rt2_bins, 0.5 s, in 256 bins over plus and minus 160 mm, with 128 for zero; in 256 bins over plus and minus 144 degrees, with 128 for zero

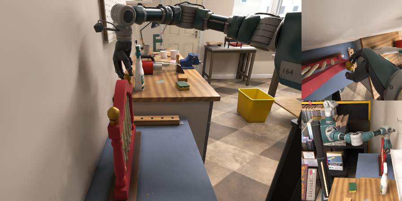R 569 -322 1093, -26 39 -88, 36 -81 -47, 39, tips 15 20 124, 24 74 125, 6 74 125, -10 41 63, -22 40 58. Base. Camera 653 389 1295, -23 -88 -41, -97 25 -1

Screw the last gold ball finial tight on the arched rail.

0 129 130 128 128 128 176 151 128 128 128 128 128 128 128 128 128 128 127 130 129 128 129 128 128 128
